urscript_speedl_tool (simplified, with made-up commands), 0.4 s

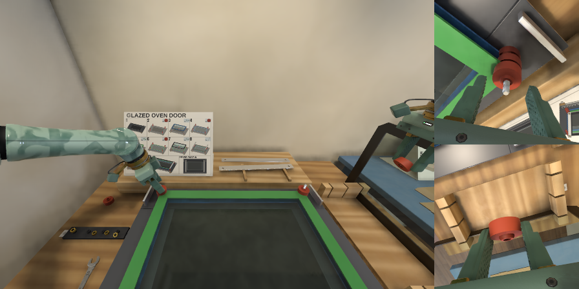R 507 231 309, 0 100 0, 7 0 100, 36. L -218 403 397, 26 96 14, -47 0 88, 50. Base. Head 0 30. Camera 534, 0 50 87, 100 0 0

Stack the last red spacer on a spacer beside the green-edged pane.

right: speedl(in_tool([0.000, 0.000, 0.000, 0.00, 0.00, 0.00]), a=5)
right: rq_move(182)
left: speedl(in_tool([0.115, 0.089, -0.057, -0.03, 0.01, -0.13]), a=5)
left: rq_move(139)
set_base([0.000, 0.000, 0.000])
set_head([0.00, 0.00])
